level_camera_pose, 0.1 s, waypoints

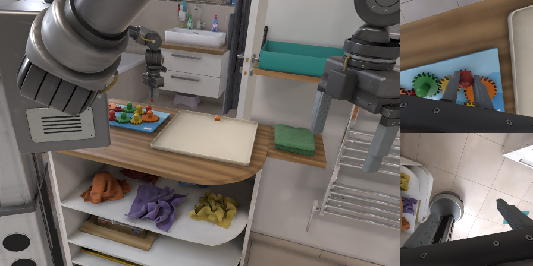R 232 205 400, 0 100 0, 28 0 -96, 110. L -199 527 1401, 0 100 0, 72 0 -69, 25. Base. Camera 619, 3 45 89, 100 -6 0
R558551350500600500528500404110 L450632600500600500572500431025 B500500500

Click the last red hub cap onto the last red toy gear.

L430631600500600500572500430013
